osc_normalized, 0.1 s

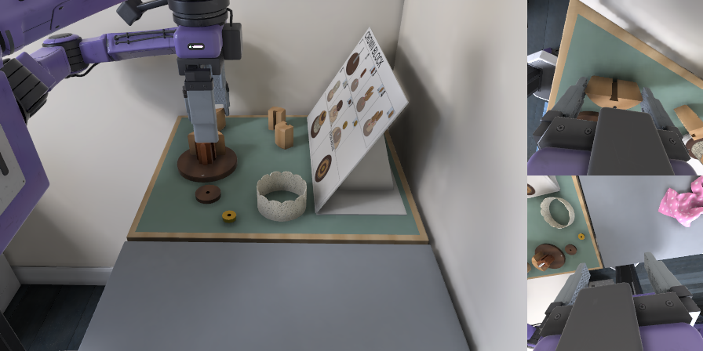R 489 16 343, 0 0 -100, 0 -100 0, 94. L 380 566 51, 0 0 -100, 96 29 0, 90. Base. Camera 582 -494 614, -4 80 -59, 100 3 -3

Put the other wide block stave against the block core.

[0.000, 0.000, 0.000, 0.000, 0.000, 0.000, -1.00, 0.000, 0.001, 0.031, 0.000, 0.000, 0.000, -0.68, 0.000, 0.000, 0.000]
